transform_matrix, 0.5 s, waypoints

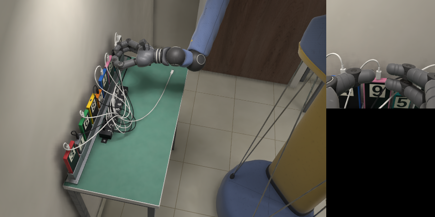R 651 -620 997, 80 -57 -18, -58 -81 0, 18, tips 0 -21 159, 15 19 160, -15 19 161. Base. Camera 896 324 1889, -28 -54 -79, -91 41 4
matrix: 0.145 -0.582 0.800 0.651 -0.106 -0.813 -0.573 -0.620 0.984 -0.002 -0.180 0.997; gripper: 0.018; thumb: 0.000 -0.021 0.159; index: 0.015 0.019 0.160; middle: -0.015 0.019 0.161
base: 0.000 0.000 0.000

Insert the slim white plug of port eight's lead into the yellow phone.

matrix: 0.335 -0.301 0.893 0.606 -0.016 -0.949 -0.314 -0.599 0.942 0.091 -0.323 1.027
base: 0.000 0.000 0.001
